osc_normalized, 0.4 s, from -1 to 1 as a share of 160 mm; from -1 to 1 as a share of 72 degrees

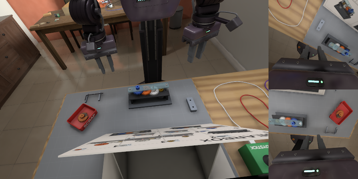R 435 -190 206, 0 0 -100, 24 -97 0, 26. L 409 145 207, 0 -1 -100, 48 -87 1, 30. Base. Camera 831 -26 523, -66 -13 -74, -4 99 -14

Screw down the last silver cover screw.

done
